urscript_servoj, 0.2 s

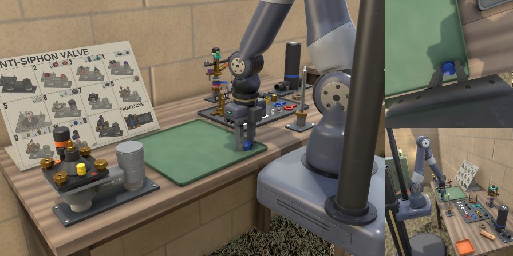R joints -12 24 128 0 28 13, 305 54 17, 0 0 -100, 0 -100 0, 30. Torso joints 502. Base. Camera -346 723 443, 74 -56 -37, -62 -79 -4
servoj([-0.2154, 0.4186, 2.2396, -0.0054, 0.4818, 0.2205])
rq_move(185)
set_torso([0.502])
set_base([0.000, 0.000, 0.0000])

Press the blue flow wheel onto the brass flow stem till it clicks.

servoj([-0.2160, 0.4189, 2.2411, -0.0068, 0.4808, 0.2221])
rq_move(208)
set_base([0.000, 0.000, -0.0001])
